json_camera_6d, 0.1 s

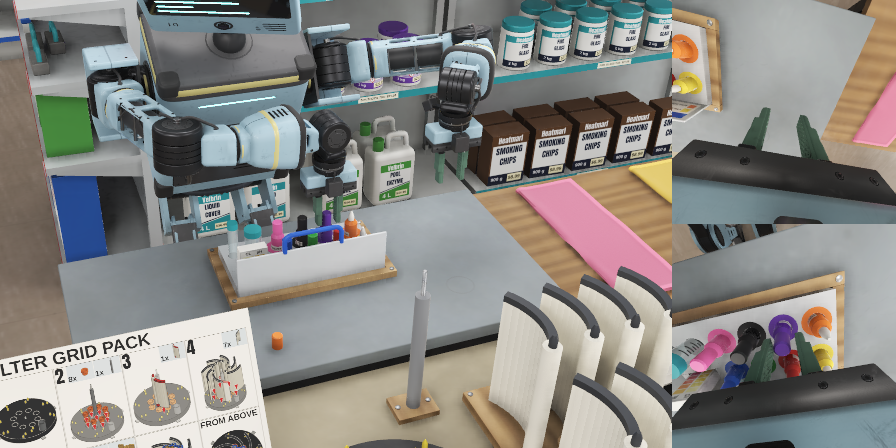R -18 -14 1938, -2 83 55, 94 -18 30, 31. L 245 -106 1941, -1 84 54, 94 -17 28, 39. Base. Camera 1142, 2 -83 -55
{"right": {"position": [-0.018, -0.014, 1.938], "rotation": [-0.351, -0.522, 0.778, 0.936, -0.177, 0.304], "gripper": 0.031}, "left": {"position": [0.245, -0.106, 1.941], "rotation": [-0.327, -0.512, 0.794, 0.945, -0.170, 0.280], "gripper": 0.039}, "base": [0.000, 0.000, 0.000]}

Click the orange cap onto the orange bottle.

{"right": {"position": [-0.018, -0.021, 1.933], "rotation": [-0.351, -0.523, 0.777, 0.936, -0.177, 0.303], "gripper": 0.042}, "left": {"position": [0.210, -0.079, 1.913], "rotation": [-0.303, -0.492, 0.816, 0.953, -0.155, 0.260], "gripper": 0.039}, "base": [0.000, 0.000, 0.000]}
